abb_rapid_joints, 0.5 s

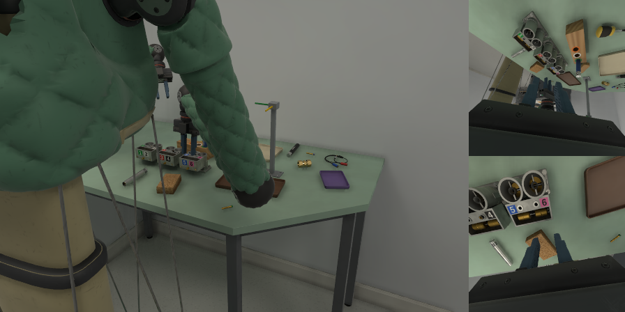R joints 18 13 -44 108 31 -115 57, 561 20 116, -15 1 -99, -8 -100 0, 30. L joints 53 41 -58 80 101 -102 76, 775 251 260, -50 -42 -75, 64 -77 0, 30. Torso joints 930. Base. Camera -571 -628 658, 85 35 -40, 37 -93 -1
T_ROB_R: MoveAbsJ [18.0,13.1,-43.9,108.0,30.5,-115.3,57.1], vmax, fine, tool0;
T_ROB_R: g_MoveTo 29.5;
T_ROB_L: MoveAbsJ [52.7,40.5,-57.5,80.5,101.3,-102.4,76.5], vmax, fine, tool0;
T_ROB_L: g_MoveTo 30.4;
Set_torso [930.4];
Set_base [0.0,0.0,0.0];

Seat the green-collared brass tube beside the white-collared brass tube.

T_ROB_R: MoveAbsJ [16.9,30.1,-45.5,114.6,54.1,-106.6,79.6], vmax, fine, tool0;
T_ROB_L: MoveAbsJ [52.7,40.5,-57.5,80.2,101.3,-102.5,76.3], vmax, fine, tool0;
Set_base [0.0,0.1,0.0];
